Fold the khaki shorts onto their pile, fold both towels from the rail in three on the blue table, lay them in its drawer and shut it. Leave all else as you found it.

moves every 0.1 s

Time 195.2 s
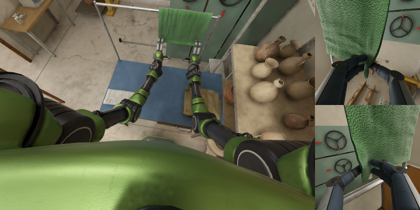C569 R569654419515453587492412454014t500484643i512515646m488516645e556645278 L508654429515453587508589546000t500506641i512492644m488493644e464645294

Rt500504499i500496499m500497499
R500498498t500504499
Rt500502500i500498500m500498500
Rt500504499i500497499m500496499
Rt500506498i500495499m500494499
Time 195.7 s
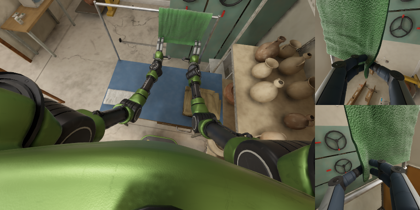C569 R569654419515453587492412454004t500490642i512511644m488511644e556645277 L508654429515453587508589546000t500506641i512492644m488493644e464645294

hold
Rt500509496i500492497m500492497
R499499498m500492497
Rt500515493i500488495m500488495
Rt500516492i500487495m500486494
R500498498
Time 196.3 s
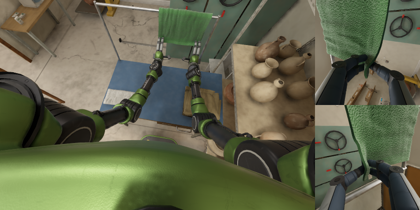C569 R569654419515453587492412454000t500492642i512507644m488509644e556645277 L508654429515454587508589546000t500505641i512492644m488493644e464645294

Rt500516492
Ri500487495m500485494
R500499498i500487494
Rt500517491
Ri500487494m500485493
R500498498
hold
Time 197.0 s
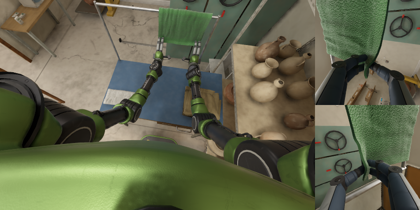C569 R569653419515453587492412454000t500492642i512507644m488509645e556646277 L508654429515453587508589546000t500505641i512492644m488493644e464645294

hold
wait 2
R499498494 L498498494
R497497489499500500500 L497497490
R495495481498500500500 L495495481498500500500
R493493474497500500500 L493492474497500500500
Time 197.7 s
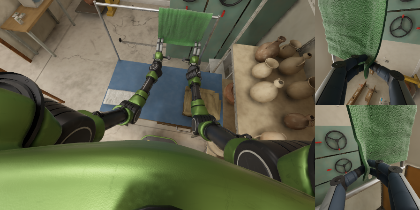C569 R568653416515454587492411455000t500492642i512507644m488509645e556647274 L507653426515454587507589546000t500505641i512492644m488493644e463646292

R490491466496500501500 L491491466496500500500
R488490461495499501500 L489489461495500501500
R486489458495499501500 L488489458495500501500
R486489457495500501500 L487488457495500501500
R485489458495500501500 L486488458495500501500
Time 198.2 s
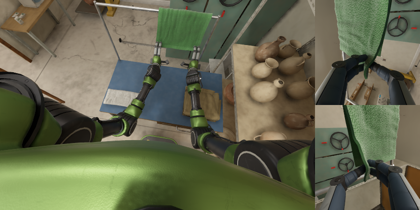C569 R564650403515460590493408461000t500492642i512506644m488509645e555652259 L503650413515460590506592539000t500506641i512492644m488493644e456652277

R485488458495500501500 L486488459495500501500
R484488459494500501500 L485488459494500501500
R484487459494500501500 L484488459494500500500
R483487460494500501500 L483488459494500500500
R483487460495500501500 L482487460495500501500
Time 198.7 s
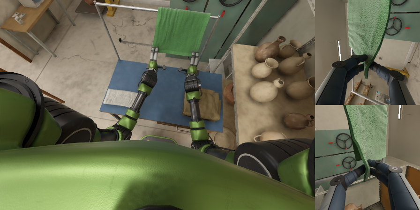C569 R558646387516468593495405468000t500492642i512506644m488508645e555655243 L497646397516468593506595532000t500506641i512492644m488493644e449655262

R483488463495500501500 L483488464495500501500
R484489467496500500500 L484489468496500501500
R487491474497500500500 L487491475497500500500
R491493481498500500500 L490493481498500500500
R495495489
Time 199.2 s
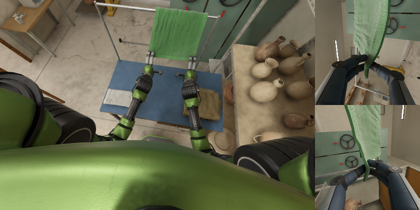C569 R552642376516473595495404474000t500492642i512506644m488508645e556655234 L491642386516473595505596526000t500506641i512492644m488493644e444655252

hold
hold
hold
hold
hold
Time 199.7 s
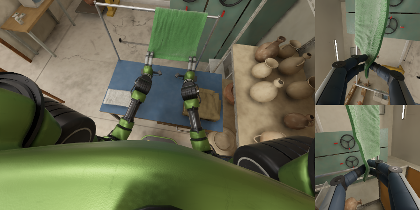C569 R551642374516474595496403474000t500492642i512506644m488508645e556655233 L490642385516474595505597526000t500506641i512492644m488493644e444655250

hold
R500495499e500496501 L500495498e500496500
R500488499e500489501 L500488498e500489500
R500478499e500481501 L500478499e500481501
R500469499e500475501 L500469499e501475501
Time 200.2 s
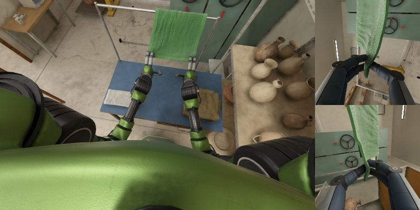C569 R551641374516474595495404474000t500492642i512506644m488508645e556655233 L490641385516474595505597526000t500506641i512492644m488493644e444655250

R500466498e500472502 L500466499e501472502
R500467498e500471501 L499467499e501471501
R499469499e500471501 L499469499e500471501
R499471499e500471501 L499470499e500471500
R499474499e500471500 L500473499e500471500
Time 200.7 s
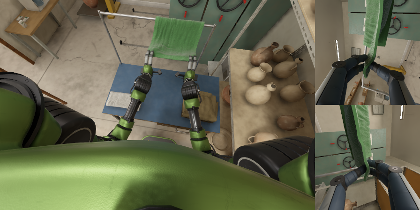C569 R551640374516474595496403474000t500492642i512506644m488508645e556655233 L490640385516474595505597526000t500506641i512492644m488493644e444655251

R500480499e500474499 L500480499e500474499
hold
hold
hold
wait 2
R499498496 L499498496
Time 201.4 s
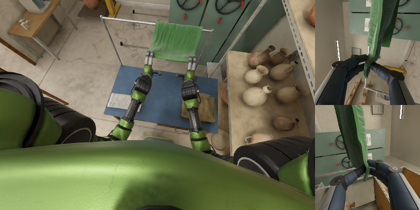C569 R551642374516474595496403474000t500492642i512506644m488508645e556655233 L490642385516474595505597526000t500506641i512492644m488493644e444655250

R497498493499500500500 L497497493499500500500
R495497488 L495496488
R492495484498500500500 L493495484498500501500
R490495479498500500500 L491494479498500501500
R488494475497500501500 L489494475497500501500
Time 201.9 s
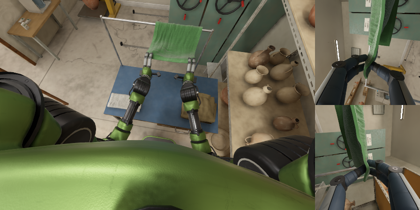C569 R549641370516476596496403476000t500492642i512506644m488508645e557655230 L488641381516476596504597524000t500506641i512492644m488493644e442654247

R488494473497500501500 L488494472
R488495471497500501500 L488495471497500500500
R487495471497500500500 L488496470497500500500
R487497470497500500500 L488496470497500500500
R488497470 L488497470497500501500
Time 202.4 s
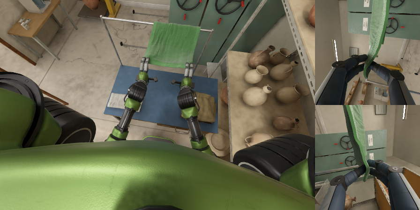C569 R544639360516480597496402480000t500492642i512506644m488508645e560654223 L484639370517480597504598520000t500506641i512492644m488493644e437653237

R488499469498500501500 L488498470
R488499469498500501500 L488499469498500501500
R489500469497500501500 L488500469498500500500
R489500469 L488500469498500500500
R490500470498500500500 L489501470498500500500
